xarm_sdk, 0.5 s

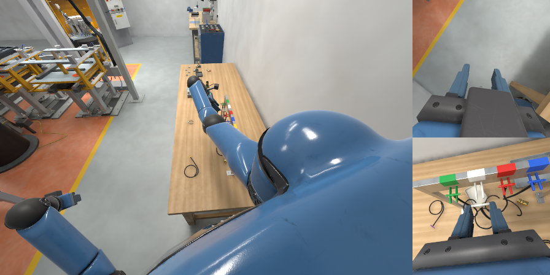R 618 -548 320, -34 -53 -78, -85 53 1, 34. L 567 300 274, 52 9 -85, -13 -98 -18, 47. Base. Head -38 50. Camera 91 -47 880, 51 -39 -77, -61 -79 0
right.set_servo_cartesian([617.8, -547.7, 320.1, 179.3, -38.7, -121.7])
right.set_gripper_position(306)
left.set_servo_cartesian([567.4, 300.0, 274.3, -168.0, -29.9, -13.5])
left.set_gripper_position(424)
base.move(0.0, 0.0, 0.0)
head.move(-37.9, 50.1)

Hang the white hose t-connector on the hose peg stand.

right.set_servo_cartesian([597.5, -579.0, 306.7, 178.0, -40.5, -120.8])
right.set_gripper_position(0)
left.set_servo_cartesian([567.1, 299.6, 274.4, -168.0, -29.9, -13.5])
base.move(0.0, 0.1, 0.0)
